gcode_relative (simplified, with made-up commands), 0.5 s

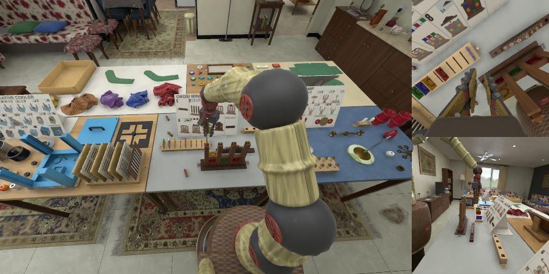R 537 183 204, -1 0 -100, -48 -88 1, 16. Base. Camera 3 196 915, 58 0 -81, 1 -100 0

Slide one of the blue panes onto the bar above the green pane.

G91 G1 X40.8 Y9.9 Z-98.6 A0.0 B0.1 C27.5 S16.0
